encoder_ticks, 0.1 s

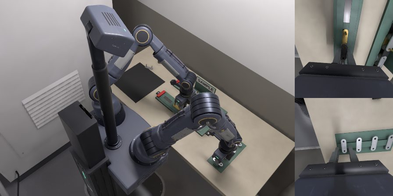R joints 17 15 -24 121 -17 33 63, 301 -414 45, 1 0 -100, 100 1 1, 30. L joints -26 54 19 95 -39 54 -21, 399 -81 52, 0 0 -100, 100 1 0, 17. Torso joints 533. Base. Camera -344 -578 1225, 43 45 -78, 74 -67 1
2236,2220,1771,3426,1858,2421,2765,30,1747,2663,2259,3124,1608,2659,1807,17,533,0,0,2048

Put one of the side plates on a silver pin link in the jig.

2242,2237,1773,3427,1863,2404,2762,30,1747,2674,2254,3124,1603,2648,1810,0,533,0,0,2048
